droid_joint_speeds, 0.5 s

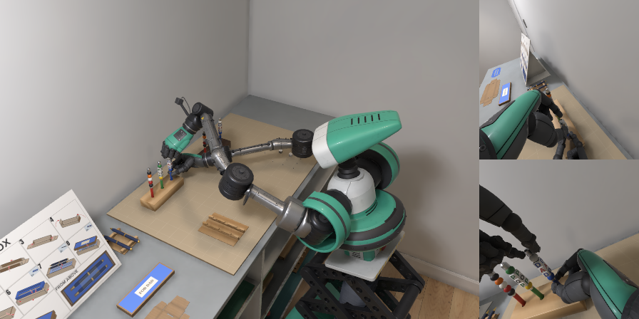R joints 108 -7 -93 50 45 -21 126, 722 264 77, 17 92 -36, 98 -18 1, 0, tips 15 36 124, 16 56 125, 7 45 63, -10 43 56, -22 42 51. L joints 131 25 -96 57 62 -104 119, 720 272 173, 40 0 -92, 0 -100 0, 10, tips 15 -29 125, 15 -64 126, 7 -44 74, -10 -40 66, -21 -39 60. Torso joints 123. Base. Camera -314 1120 1092, 51 -63 -58, -78 -63 1

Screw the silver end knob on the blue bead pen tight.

[0.00, 0.00, 0.00, 0.00, 0.00, 0.00, 0.00, 1.00, 0.000, 0.000, 0.000, 0.000, 0.000, 0.000, 0.000, 0.000, 0.000, 0.000, 0.000, 0.000, 0.000, 0.000, 0.000, -0.01, 0.01, 0.00, 0.02, 0.00, 0.01, 0.00, 0.99, 0.000, -0.012, 0.000, 0.001, 0.012, 0.000, 0.000, 0.002, 0.001, 0.000, 0.000, 0.000, 0.000, 0.000, 0.000, 0.000, 0.000, 0.000, 0.000]
